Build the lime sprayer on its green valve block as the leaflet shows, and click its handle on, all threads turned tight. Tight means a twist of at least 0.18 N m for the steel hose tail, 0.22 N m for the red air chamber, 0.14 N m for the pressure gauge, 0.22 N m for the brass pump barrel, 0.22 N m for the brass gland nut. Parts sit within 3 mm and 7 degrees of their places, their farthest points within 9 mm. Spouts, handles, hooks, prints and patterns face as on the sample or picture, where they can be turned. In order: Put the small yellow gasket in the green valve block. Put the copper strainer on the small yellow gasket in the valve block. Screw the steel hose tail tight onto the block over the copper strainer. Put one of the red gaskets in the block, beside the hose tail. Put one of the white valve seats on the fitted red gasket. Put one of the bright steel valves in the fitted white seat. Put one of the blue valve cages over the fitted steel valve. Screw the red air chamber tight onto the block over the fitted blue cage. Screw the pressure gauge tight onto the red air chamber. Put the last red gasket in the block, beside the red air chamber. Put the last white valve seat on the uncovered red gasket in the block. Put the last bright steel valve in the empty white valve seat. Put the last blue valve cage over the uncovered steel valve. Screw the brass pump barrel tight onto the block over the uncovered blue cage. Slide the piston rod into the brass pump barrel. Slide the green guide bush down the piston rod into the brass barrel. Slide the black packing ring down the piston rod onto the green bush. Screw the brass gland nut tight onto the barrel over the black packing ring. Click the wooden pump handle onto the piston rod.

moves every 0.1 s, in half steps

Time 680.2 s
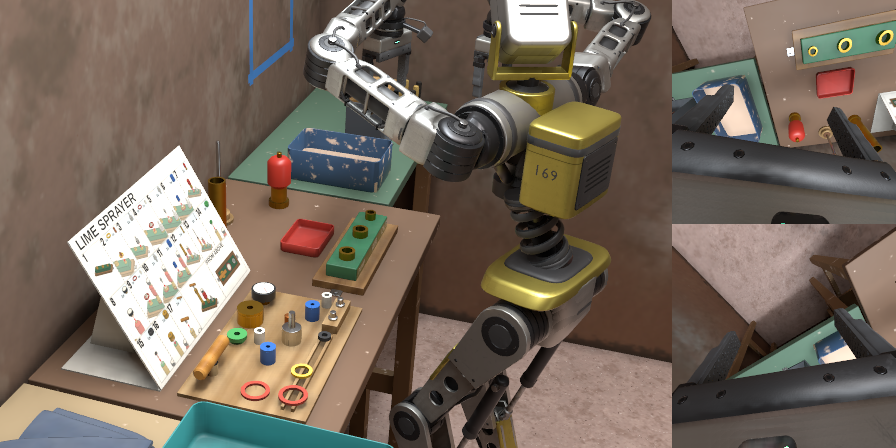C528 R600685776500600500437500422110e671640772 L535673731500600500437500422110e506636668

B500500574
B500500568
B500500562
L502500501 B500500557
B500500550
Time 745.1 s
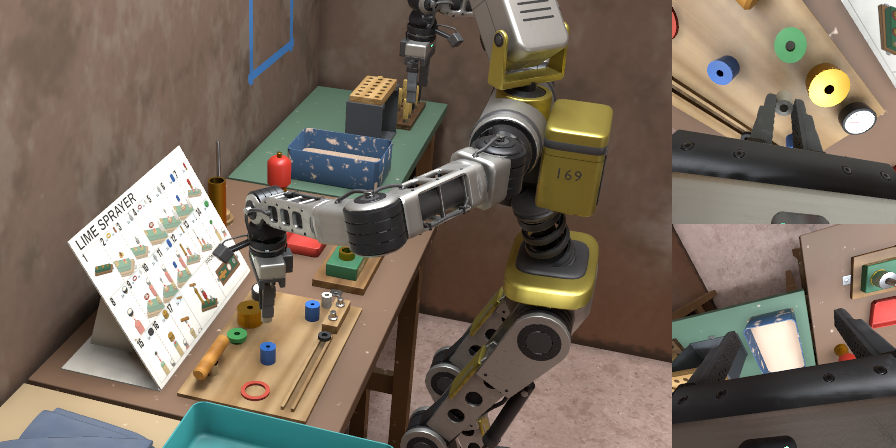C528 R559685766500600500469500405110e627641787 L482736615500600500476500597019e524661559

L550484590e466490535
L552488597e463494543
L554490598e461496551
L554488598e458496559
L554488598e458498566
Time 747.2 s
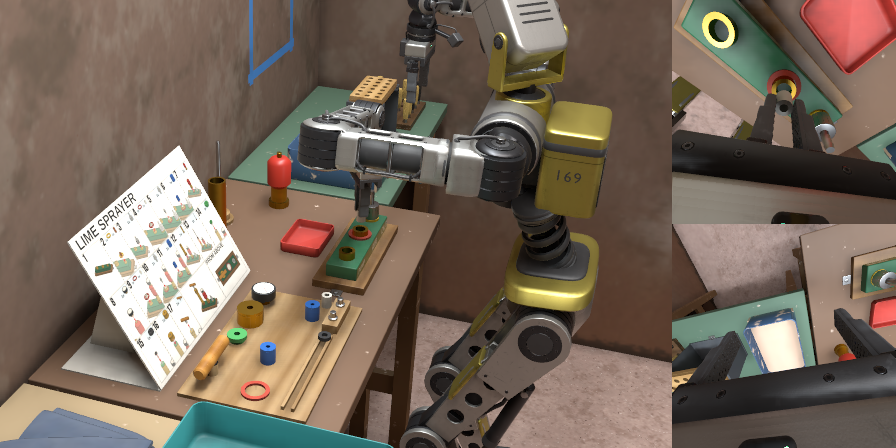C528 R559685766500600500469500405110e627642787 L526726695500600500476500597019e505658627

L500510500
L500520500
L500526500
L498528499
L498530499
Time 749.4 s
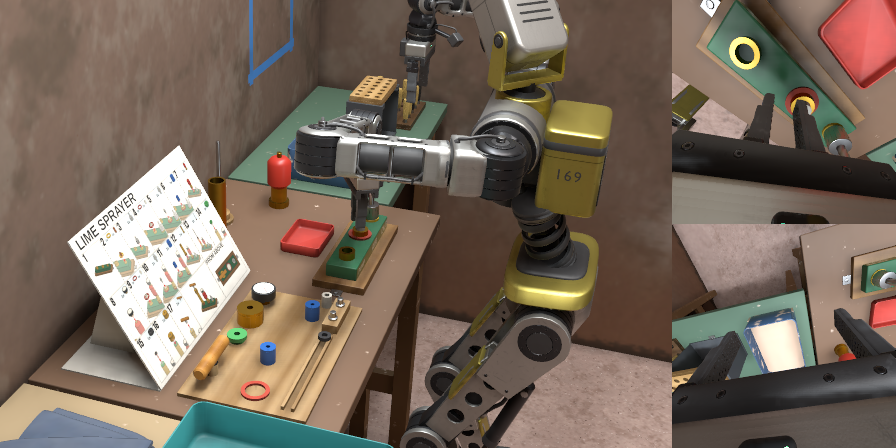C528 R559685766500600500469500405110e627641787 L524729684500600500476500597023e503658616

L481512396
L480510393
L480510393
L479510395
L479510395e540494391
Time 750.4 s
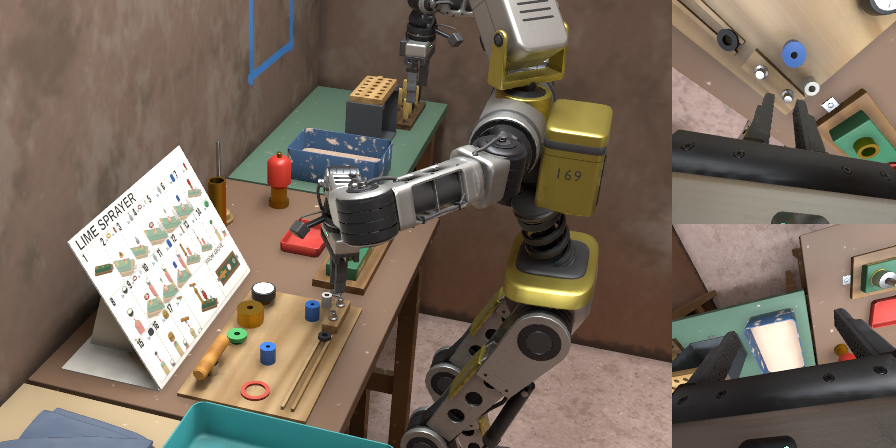C528 R559685766500600500469500405110e627641787 L514734631500600501476499597023e523659560

L490504451
L494502475
hold
hold
hold
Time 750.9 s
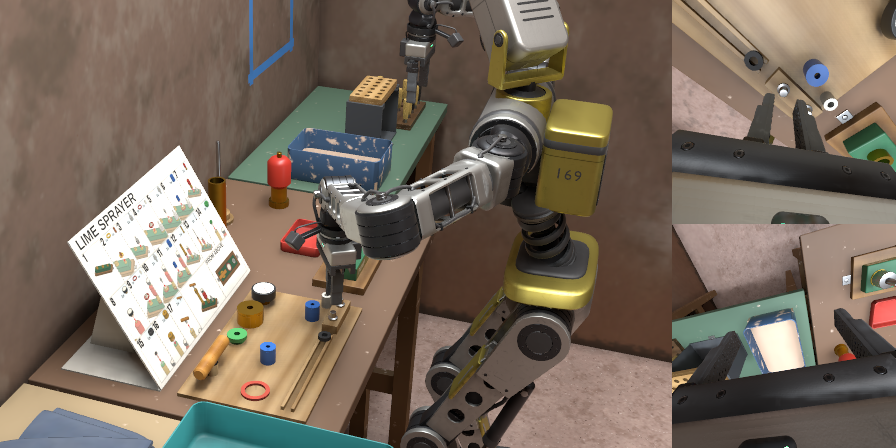C528 R559685766500600500469500405110e627641787 L512734622500600500476500597023e529659554

hold
L500522500
L499544497
L501548498
L500538500
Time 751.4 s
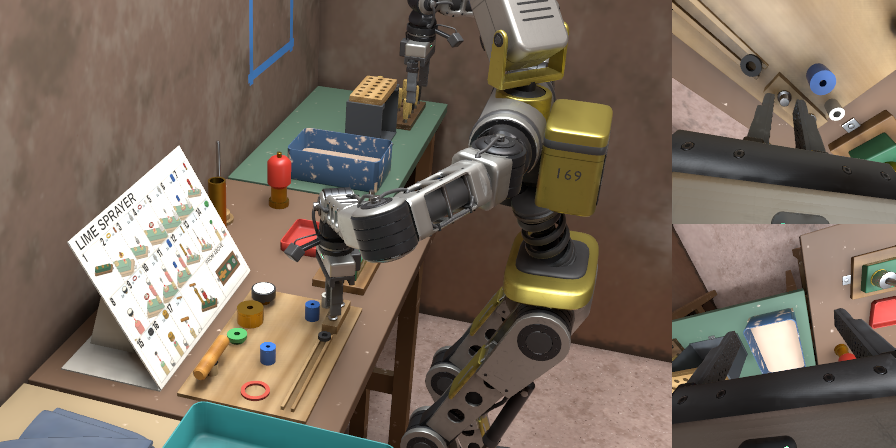C528 R559685766500600500469500405110e627641787 L512741622500600500476500597023e527662556

L500520500
hold
L500500500
L500500500500500500485
hold
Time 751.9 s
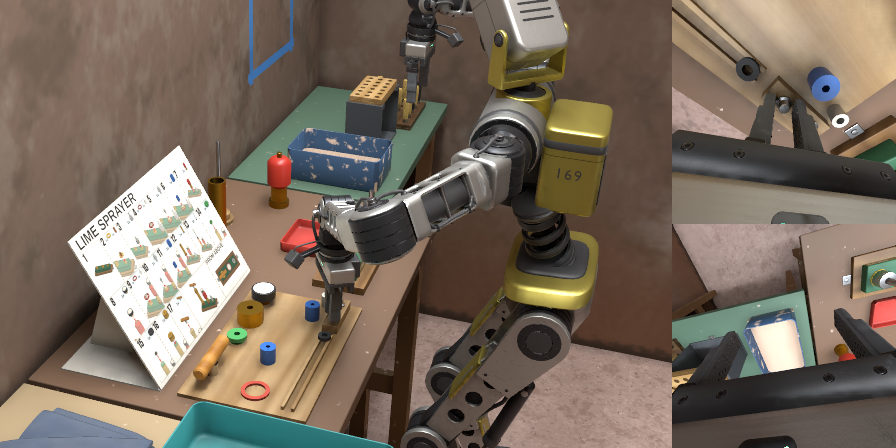C528 R559685766500600500469500405110e627641787 L512744622500600500476500597021e527662556

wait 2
L502500501500500500497
L500500500500500500497
L500500500500500500497
L500500500500500500497
L500500500500500500497
L500496500500500500497
L500476500500500500497
L501454503500500500497
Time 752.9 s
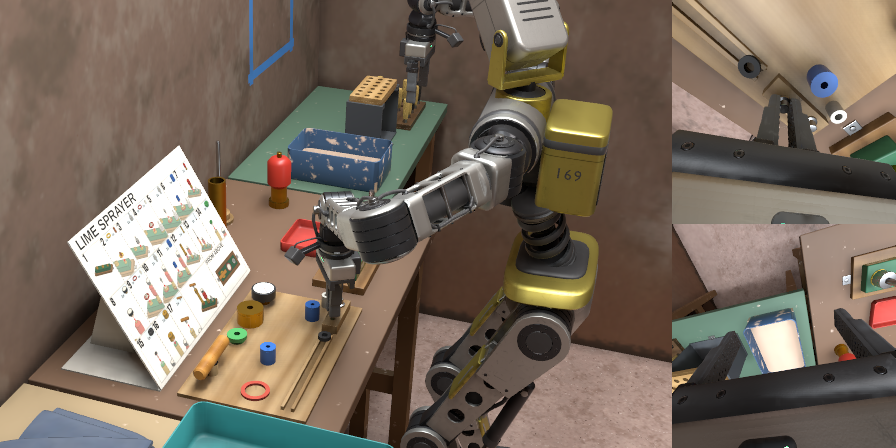C528 R559685766500600500469500405110e627641787 L512741622500600500476500597011e527662556

L502448515500500500504
L506456532
L509468560e455484545
L516480583e435486573
L520484600e428486592
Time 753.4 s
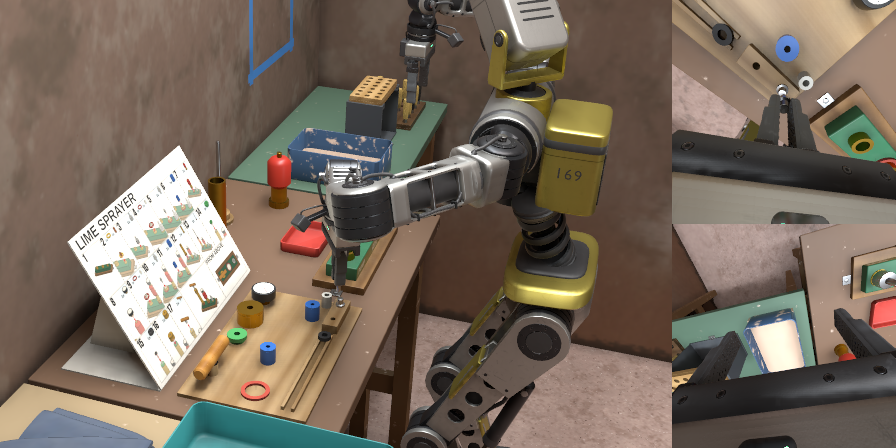C528 R559685766500600500469500405110e627641787 L514732633500600500476500597011e519658564

L521486605
L520484607
L521486605
L521484605
L521484605e474492613
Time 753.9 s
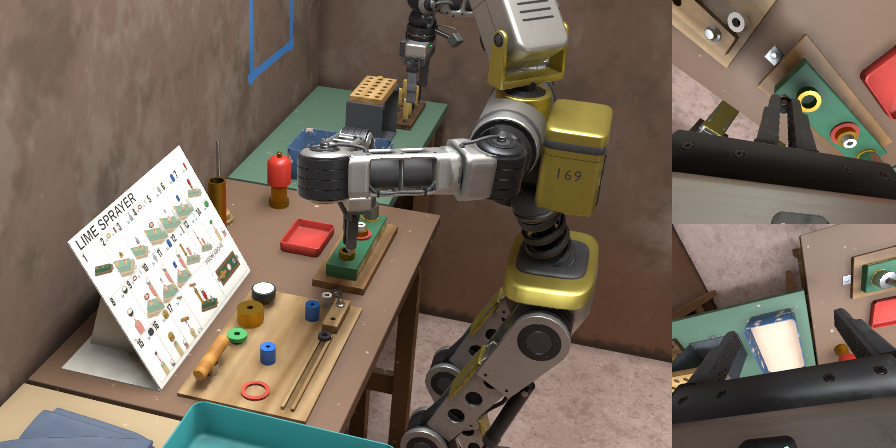C528 R559685766500600500469500405110e627641787 L520727664500600500476500597011e505657593

L519484604e483488610
L520484603
L520486600
L518486592
L514490572
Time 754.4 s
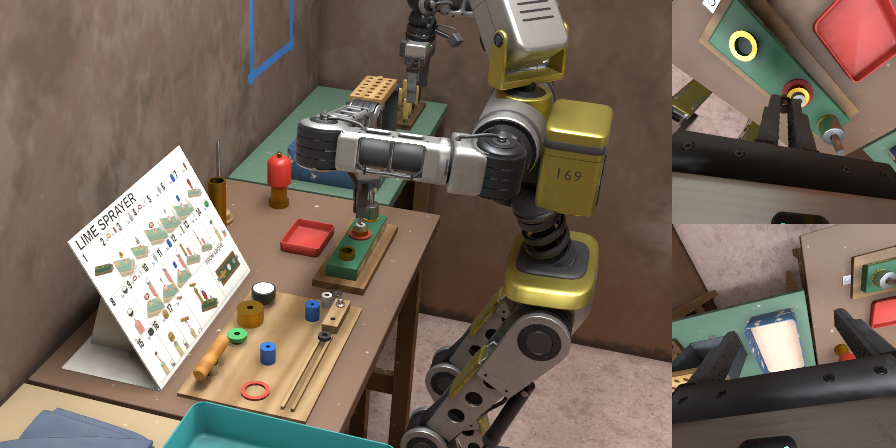C528 R559685766500600500469500405110e627641787 L526723690500600500476500597011e504656620

L510494549
L504496524
hold
hold
L500500500
L500502500
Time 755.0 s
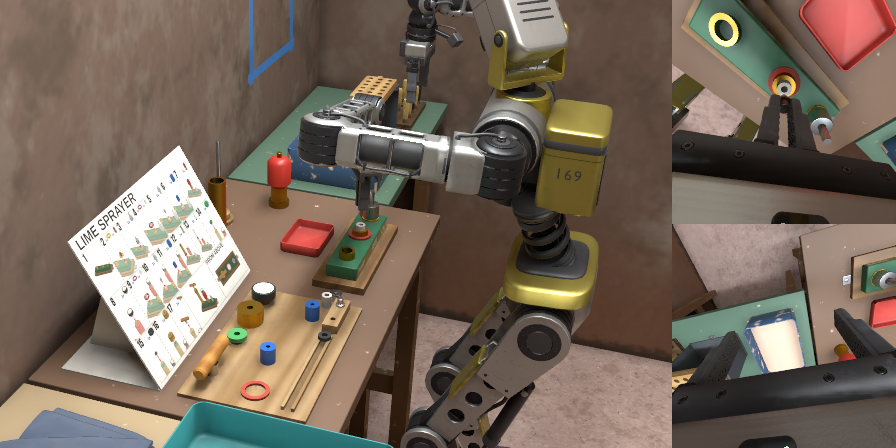C528 R559685766500600500469500405110e627641787 L526723695500600500476500597011e505656627

L500510500
L497522501
L497528501
L500528500
L502530501
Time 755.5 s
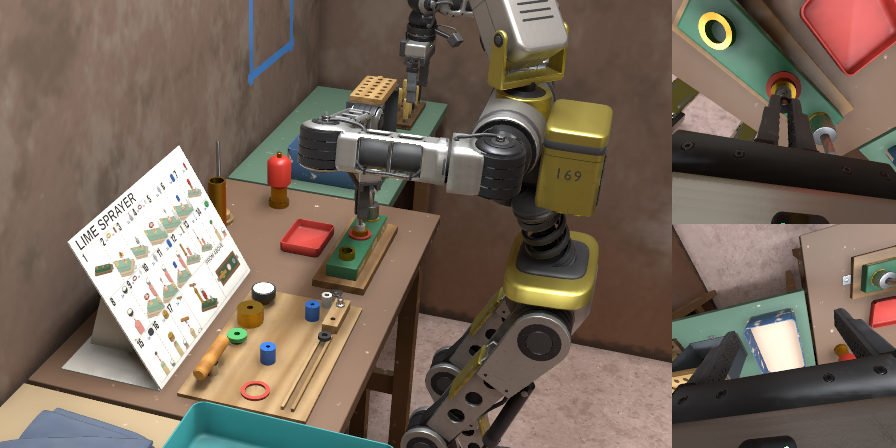C528 R559685766500600500469500405110e627641787 L526728695500600500476500597011e505659627

L500528500
L500518500
hold
hold
L500500500500500500510
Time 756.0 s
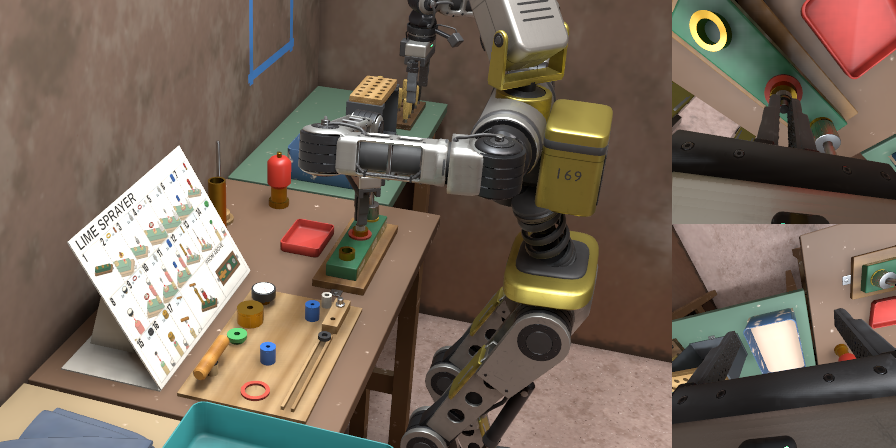C528 R559685766500600500469500405110e627641787 L526732695500600500476500597011e505661628

L500500500500500500509
hold
hold
L500498500
L500484500e498484499
L499468497500500500522
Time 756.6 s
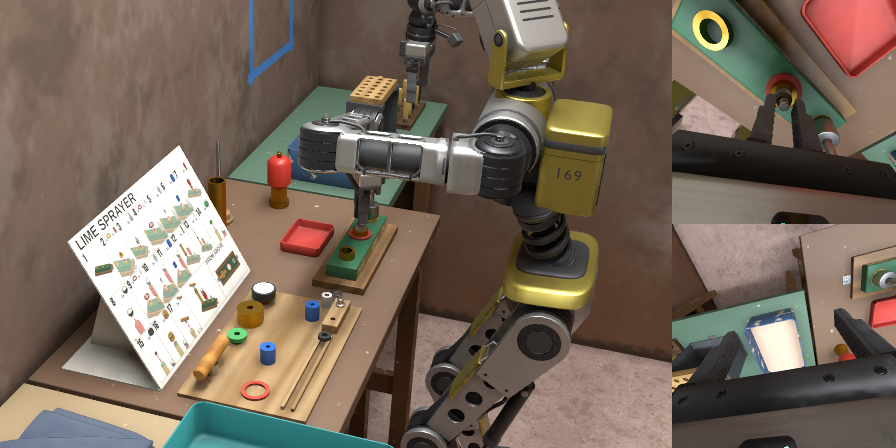C528 R559685766500600500469500405110e627641787 L526730695500600500476500597020e505660628

L494462487
L489468472
L476484447
L466502422
L460512406
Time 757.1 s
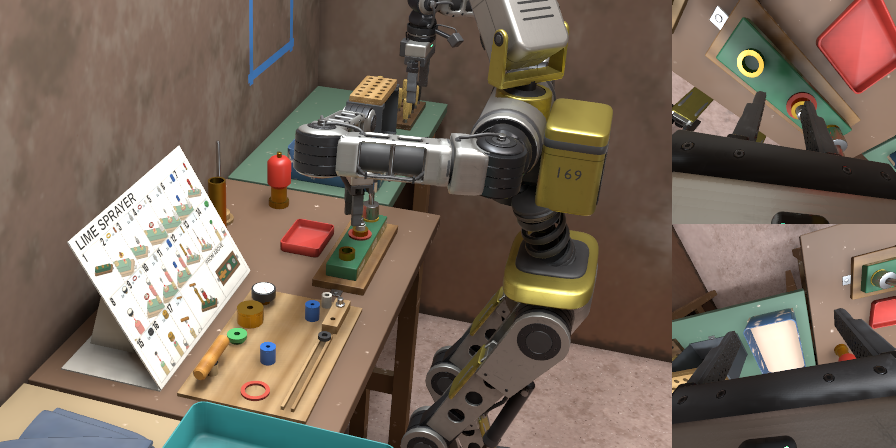C528 R559685766500600500469500405110e627641787 L520725681500600500476500597042e503656615

L459514401e503498393
L460514399e512496391
L458514398e520498397
L457514400
L457512400
